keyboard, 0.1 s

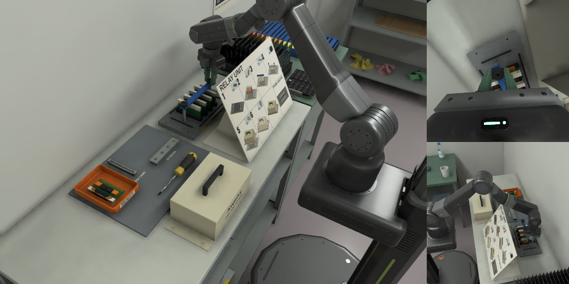R 31 828 1266, 0 100 0, 65 0 -76, 26. Base. Camera 934, 4 68 74, 100 -5 0

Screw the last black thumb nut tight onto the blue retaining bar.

> e12 x26
